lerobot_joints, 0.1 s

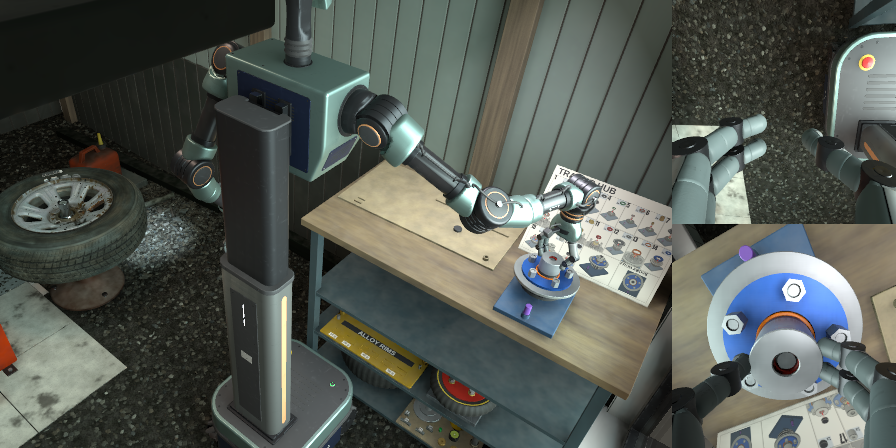R joints 17 55 61 52 -90 -91, 435 -644 1013, 0 1 -100, 37 93 1, 53, tips 0 -35 145, 12 35 147, -12 36 147. L joints -32 8 72 0 -41 89, 105 330 659, -2 12 -99, -8 -99 -12, 30, tips 0 24 145, 12 -23 147, -12 -23 147. Torso joints 886. Base. Camera -916 -825 2028, 64 45 -62, 61 -79 6
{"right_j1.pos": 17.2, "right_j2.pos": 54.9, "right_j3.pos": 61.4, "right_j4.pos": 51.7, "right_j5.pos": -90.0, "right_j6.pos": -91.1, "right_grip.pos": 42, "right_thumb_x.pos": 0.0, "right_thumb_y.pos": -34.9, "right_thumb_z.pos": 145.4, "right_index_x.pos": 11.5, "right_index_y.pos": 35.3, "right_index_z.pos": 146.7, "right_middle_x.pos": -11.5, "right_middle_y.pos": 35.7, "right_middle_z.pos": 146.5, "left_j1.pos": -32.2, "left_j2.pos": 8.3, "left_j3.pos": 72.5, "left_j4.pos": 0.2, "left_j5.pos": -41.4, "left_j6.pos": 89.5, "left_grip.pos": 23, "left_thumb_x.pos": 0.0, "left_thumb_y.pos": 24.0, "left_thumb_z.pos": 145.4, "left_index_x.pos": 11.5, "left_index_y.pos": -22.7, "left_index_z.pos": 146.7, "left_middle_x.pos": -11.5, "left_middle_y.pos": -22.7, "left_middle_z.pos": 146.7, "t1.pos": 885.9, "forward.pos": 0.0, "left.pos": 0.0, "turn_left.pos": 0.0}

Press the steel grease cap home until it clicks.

{"right_j1.pos": 17.4, "right_j2.pos": 54.9, "right_j3.pos": 61.3, "right_j4.pos": 51.7, "right_j5.pos": -90.1, "right_j6.pos": -89.8, "right_grip.pos": 30, "right_thumb_x.pos": 0.0, "right_thumb_y.pos": -17.9, "right_thumb_z.pos": 141.4, "right_index_x.pos": 11.5, "right_index_y.pos": 21.7, "right_index_z.pos": 144.6, "right_middle_x.pos": -11.5, "right_middle_y.pos": 21.0, "right_middle_z.pos": 143.7, "left_j1.pos": -32.2, "left_j2.pos": 8.3, "left_j3.pos": 72.5, "left_j4.pos": 0.2, "left_j5.pos": -41.4, "left_j6.pos": 89.5, "left_grip.pos": 24, "left_thumb_x.pos": 0.0, "left_thumb_y.pos": 24.3, "left_thumb_z.pos": 145.5, "left_index_x.pos": 11.5, "left_index_y.pos": -23.0, "left_index_z.pos": 146.8, "left_middle_x.pos": -11.5, "left_middle_y.pos": -23.0, "left_middle_z.pos": 146.8, "t1.pos": 885.9, "forward.pos": 0.0, "left.pos": 0.0, "turn_left.pos": 0.0}
